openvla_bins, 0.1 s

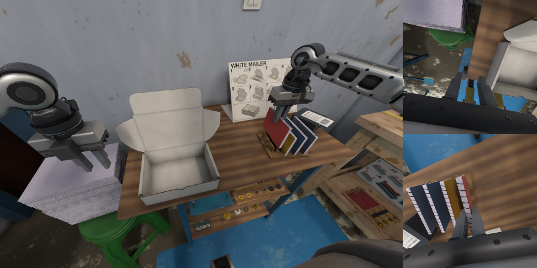R 290 -57 507, 1 73 68, -99 9 -8, 10. L -272 81 351, 0 75 67, 97 -16 18, 33. Base. Head -15 42. Camera 1287, 0 -74 -67

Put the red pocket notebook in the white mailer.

115 128 116 133 117 114 0 128 128 128 128 128 128 76 128 128 128 128 128
